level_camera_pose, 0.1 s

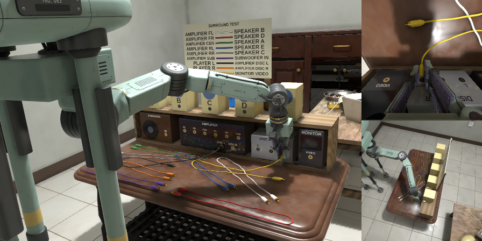R 346 494 1152, 14 97 21, -83 0 56, 10. Base. Camera 562, -2 28 96, 100 8 0
R587623538514597521417500556010 B500500500

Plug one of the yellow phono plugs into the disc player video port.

R587623539514597521417500556000
